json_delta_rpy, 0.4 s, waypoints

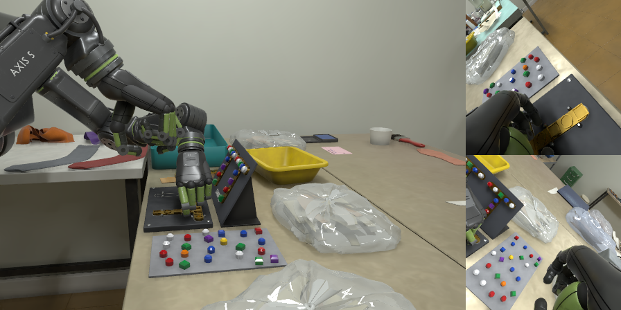R 383 -247 952, 0 -1 -100, 99 17 0, 11, tips 17 29 106, 18 65 107, 6 43 74, -10 40 66, -21 39 59. L 442 -28 769, 0 1 -100, 2 100 1, 18, tips 17 -24 107, 17 -70 107, 6 -43 69, -10 -41 60, -22 -41 55. Base. Camera 420 -847 1098, 15 96 -23, 99 -15 0

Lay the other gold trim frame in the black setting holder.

{"right": {"position": {"x": 0.4, "y": 0.0, "z": -0.1}, "rotation": {"roll": -0.1, "pitch": 0.0, "yaw": 0.0}, "thumb": {"thumb_x": 0.3, "thumb_y": -0.4, "thumb_z": -0.2}, "index": {"index_x": 0.0, "index_y": 0.1, "index_z": 0.1}, "middle": {"middle_x": -0.1, "middle_y": 0.0, "middle_z": 0.3}, "ring": {"ring_x": -0.1, "ring_y": 0.0, "ring_z": 0.1}, "little": {"little_x": -0.2, "little_y": 0.0, "little_z": 0.1}}, "left": {"position": {"x": 0.7, "y": 9.0, "z": 24.6}, "rotation": {"roll": 0.1, "pitch": 0.1, "yaw": 0.5}, "thumb": {"thumb_x": 0.0, "thumb_y": -0.6, "thumb_z": -1.2}, "index": {"index_x": -0.3, "index_y": 0.1, "index_z": 0.1}, "middle": {"middle_x": 0.0, "middle_y": 0.1, "middle_z": 5.2}, "ring": {"ring_x": 0.0, "ring_y": 0.9, "ring_z": 4.3}, "little": {"little_x": -0.1, "little_y": 0.4, "little_z": 2.9}}, "base": {"forward": -0.2, "left": -0.2, "turn_left": 0.0}}
